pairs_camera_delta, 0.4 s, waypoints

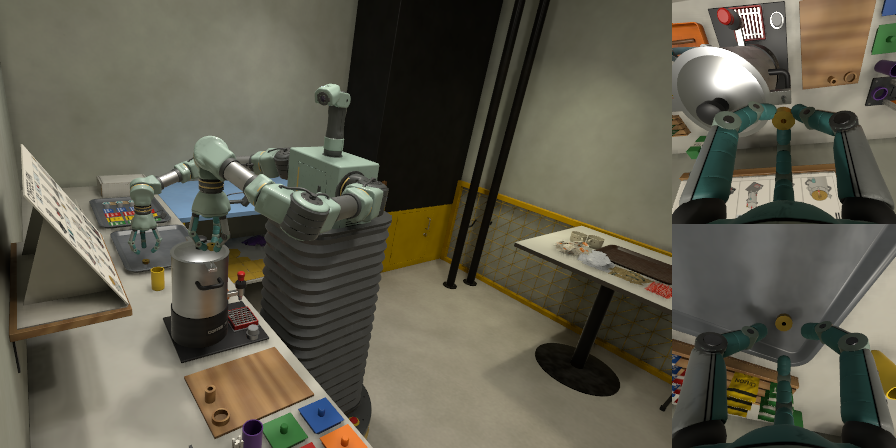R -744 95 1605, -12 93 35, 50 36 -79, 45, tips 0 -30 146, 26 16 146, -26 15 147. L -324 54 1072, -10 93 36, 85 27 -45, 20, tips 0 18 146, 16 -9 146, -15 -9 146. Base. Camera 1573, 12 -93 -35

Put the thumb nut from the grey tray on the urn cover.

R: position x=-5 y=+45 z=+18 rotation rx=-0.5 ry=+0.0 rz=-0.1 grip=-14 thumb thumb_x=+0 thumb_y=+5 thumb_z=-1 index index_x=-6 index_y=-4 index_z=-1 middle middle_x=+6 middle_y=-4 middle_z=-1 | L: position x=-3 y=+27 z=+10 rotation rx=+0.5 ry=+0.1 rz=-0.1 grip=-15 thumb thumb_x=+0 thumb_y=-14 thumb_z=-8 index index_x=-20 index_y=+11 index_z=-13 middle middle_x=+18 middle_y=+8 middle_z=-10 | base forward=+0 left=+0 turn_left=+0.0
